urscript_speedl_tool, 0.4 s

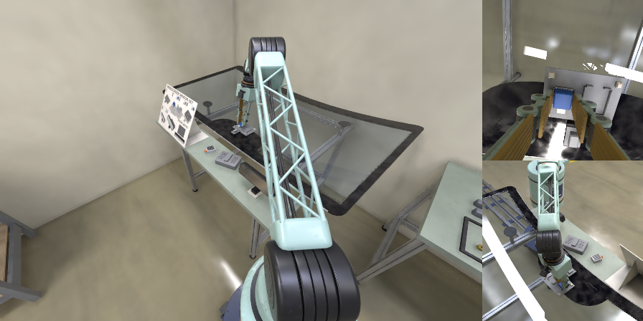R 4 661 1096, -16 98 -14, 67 1 -74, 36. Camera 683, 0 69 73, 100 0 0

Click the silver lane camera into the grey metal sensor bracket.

speedl(in_tool([-0.004, 0.000, -0.017, 0.00, 0.00, 0.00]), a=5)
rq_move(186)
